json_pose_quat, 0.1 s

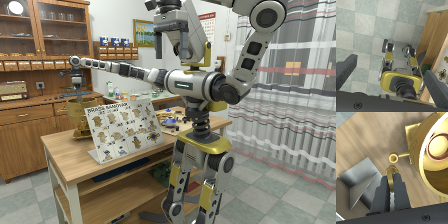R 412 -563 297, 0 0 -100, -31 -95 0, 8. L 308 148 528, 0 0 -100, 0 -100 0, 110. Base. Camera 722 653 524, -60 -75 -27, -78 63 -1
{"right": {"position": [0.412, -0.563, 0.297], "rotation": [0.002, -0.987, 0.158, -0.002], "gripper": 0.008}, "left": {"position": [0.308, 0.148, 0.528], "rotation": [0.000, -1.000, 0.000, 0.000], "gripper": 0.110}, "base": [0.000, 0.000, 0.000]}

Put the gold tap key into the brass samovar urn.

{"right": {"position": [0.410, -0.564, 0.267], "rotation": [0.002, -0.987, 0.162, -0.003], "gripper": 0.000}, "left": {"position": [0.307, 0.148, 0.528]}}
